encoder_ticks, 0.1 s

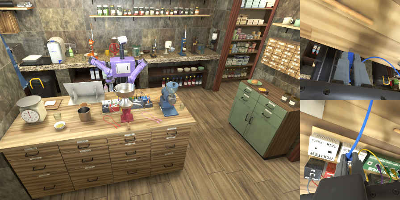R joints 129 30 51 82 99 88 -20, 585 -177 179, 10 6 -99, -53 85 0, 11. L joints 115 4 47 61 124 112 16, 495 24 121, -53 -15 -83, 29 -96 -1, 11. Torso joints 761. Base. Camera 2397 -124 1128, -83 19 -53, 21 98 1
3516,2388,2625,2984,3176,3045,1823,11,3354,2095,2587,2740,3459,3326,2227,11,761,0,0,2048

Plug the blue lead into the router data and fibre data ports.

3456,2233,2583,2746,3175,3243,1438,0,3354,2095,2587,2739,3459,3327,2226,0,761,0,0,2048
